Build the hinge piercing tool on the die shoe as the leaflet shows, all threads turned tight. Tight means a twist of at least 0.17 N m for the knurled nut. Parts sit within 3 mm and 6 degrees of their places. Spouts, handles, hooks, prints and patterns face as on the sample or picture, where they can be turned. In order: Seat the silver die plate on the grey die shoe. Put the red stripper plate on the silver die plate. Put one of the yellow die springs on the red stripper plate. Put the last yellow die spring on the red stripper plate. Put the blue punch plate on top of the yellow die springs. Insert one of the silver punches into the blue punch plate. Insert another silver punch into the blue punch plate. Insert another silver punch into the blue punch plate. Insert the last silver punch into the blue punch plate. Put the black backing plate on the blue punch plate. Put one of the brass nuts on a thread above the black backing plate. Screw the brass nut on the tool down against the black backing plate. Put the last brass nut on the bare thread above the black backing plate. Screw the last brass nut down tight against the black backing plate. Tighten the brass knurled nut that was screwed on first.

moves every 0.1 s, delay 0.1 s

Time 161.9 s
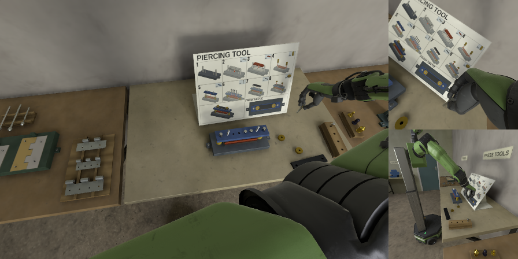C560 R611645369494600497470501596005t514536624i524555625m506557625r490541562e612548297

R448497508506503497500
R448497501507504497500
R449498492507505497500
R452497484506506497500
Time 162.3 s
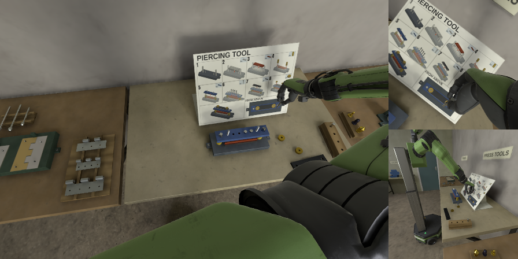C560 R590645373498600507475493597005t514536624i524555625m506557625r490541562e610545299

R457496476505506496500
R461496469503507496500
R466496462502507496500
R471494457501506496500
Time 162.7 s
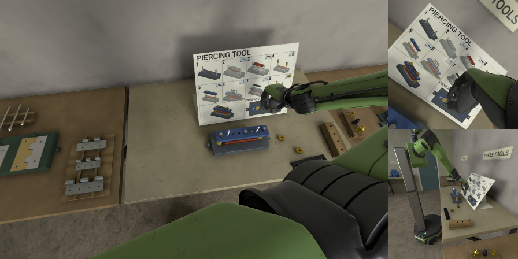C560 R570643362505599514485487598005t514536624i524555625m506557625r490541562e610544299

R473492456500504497500
R472491459498501498500
R467491472495495501500
R462493486493489503500
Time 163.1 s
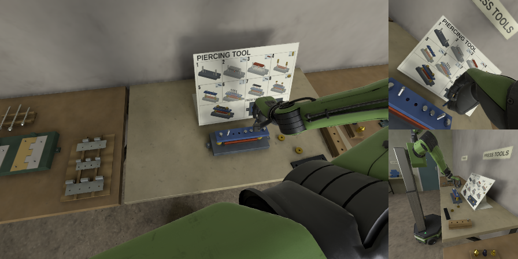C559 R560640346510599513489488599005t514536624i524555625m506557625r490541562e610545299

R468499495492488504500
R479505498492491503500
R492508499494495502500
R499507500496498501500
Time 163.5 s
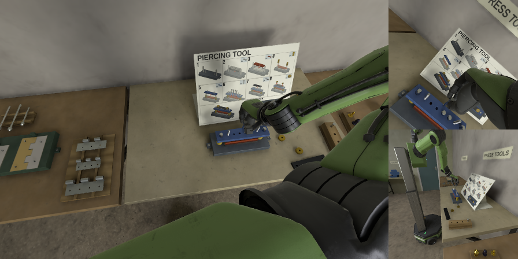C560 R547639342504600504475497597005t514536624i524555625m506557625r490541562e600535312

R501504501498499500500
hold
R499500500
hold
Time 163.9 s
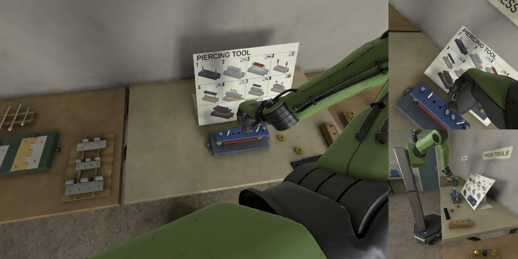C560 R547641342504600500473501596005t514536624i524555625m506557625r490541562e596533315

hold
R500498500501500501500
R500497501
R500498500501500501500
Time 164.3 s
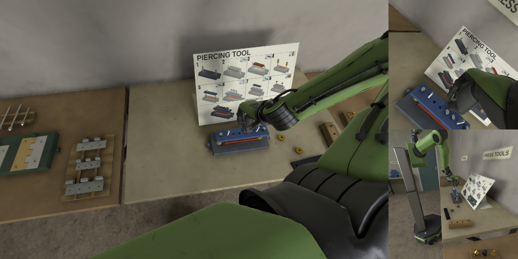C560 R547640342503600501473500596005t514536624i524555625m506557625r490541562e598534313

R499499500
R499499500
hold
R500500500
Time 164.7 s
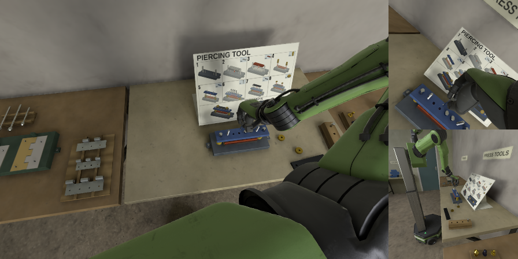C560 R546640342502600502473499596005t514536624i524555625m506557625r490541562e598534313

R500505500e499505501
R500513500e499513501
R500521500e497519502
R499526500e495521504
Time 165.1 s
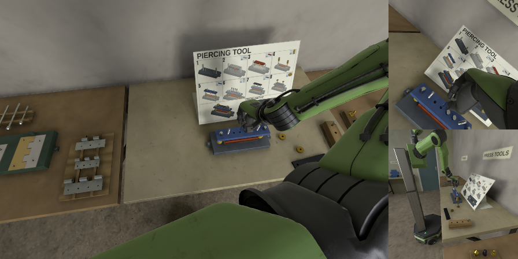C560 R547640342502600502473499596005t514536624i524555625m506557625r490541562e598533313

R499528500e494521505
R499526500e497522503
R499520500e503524497
R499511499e505517495
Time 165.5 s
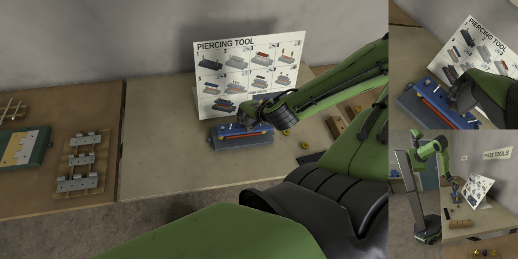C560 R547641342503600500473500596005t514536624i524555625m506557625r490541562e597532314

R500504499
hold
hold
hold
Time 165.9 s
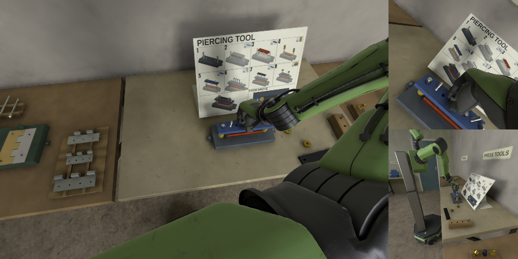C560 R547640342502600501473499596005t514536624i524555625m506557625r490541562e598534313

R500500500t501504499i499498500m500498499
Rt501502500i500499500m500499500
Rt500499500i500500499m500501500
Rt500498500i500502500m500502500
